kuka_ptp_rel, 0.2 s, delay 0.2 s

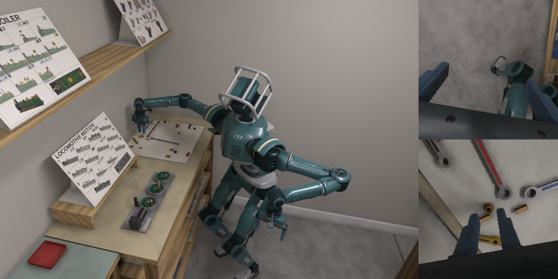R joints 68 86 -69 64 -91 88 -52, 358 -672 55, 0 0 -100, -49 87 0, 26. L joints 90 122 -100 141 -98 84 -135, 189 420 33, 0 0 -100, 42 -91 0, 110. Torso joints 355. Base. Camera 936 1023 1107, -47 -70 -54, -84 54 2

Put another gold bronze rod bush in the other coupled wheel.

R: PTP_REL {A1 -1.12, A2 -0.42, A3 -0.59, A4 -0.63, A5 0.61, A6 -1.60, A7 -0.28}
L: PTP_REL {A1 0.00, A2 -0.05, A3 0.00, A4 0.00, A5 0.00, A6 0.02, A7 0.05}
